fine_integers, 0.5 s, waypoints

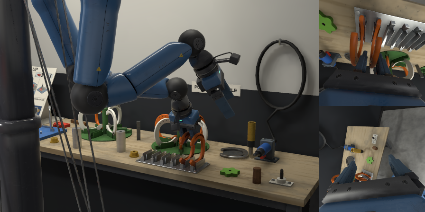R 419 -301 270, 55 -14 -83, -68 -66 -34, 94. L 491 -61 96, 44 17 -88, -34 94 1, 28. Base. Camera -567 -1189 544, 62 76 -21, 77 -63 -1
41886,-30147,27045,-26164,12465,-8792,9400,49100,-6101,9634,-4495,26178,1286,2828,0,0,0

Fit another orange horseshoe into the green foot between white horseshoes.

41867,-30157,27040,-26162,12464,-8794,9400,49089,-6087,9647,-4595,26227,1153,28,-2,4,-1
